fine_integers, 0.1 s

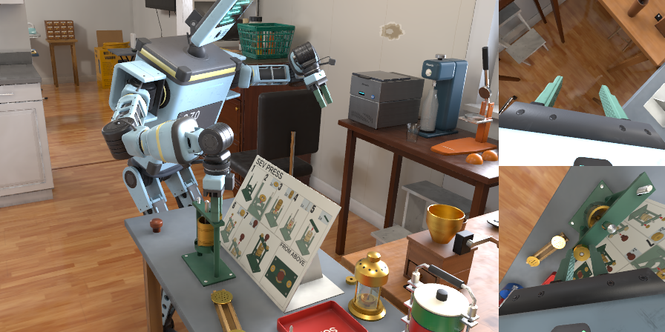R 563 -480 200, 1 0 -100, -45 89 0, 28. L 489 309 346, 49 7 -87, 13 -99 0, 70. Base. Camera 1256 -1373 765, -52 78 -35, 83 56 2
56291,-47988,19994,-7247,30509,-27,2815,48949,30892,34647,-29952,-1942,-7897,6970,0,0,0

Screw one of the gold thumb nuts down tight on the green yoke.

56199,-48011,19774,-9675,29873,-23,4192,48976,30896,34622,-29952,-1942,-7897,6970,1,8,0
